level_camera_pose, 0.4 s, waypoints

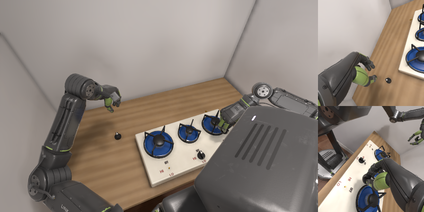R 336 615 421, -1 100 1, -92 0 -38, 7, tips 15 36 124, 24 58 125, 7 59 125, -10 43 56, -22 42 51. L -177 519 455, 0 100 -1, -32 -1 -95, 20, tips 15 -29 125, 24 -64 125, 6 -65 125, -10 -40 66, -22 -39 60. Base. Camera 799, 3 74 67, 100 -3 0
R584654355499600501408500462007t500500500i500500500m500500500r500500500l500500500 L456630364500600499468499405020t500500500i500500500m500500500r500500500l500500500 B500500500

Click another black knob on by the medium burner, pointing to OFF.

R597664350500600500407500464000t501512496i499494498m499494497r500499501 L456630364500600500468500405019t499499499
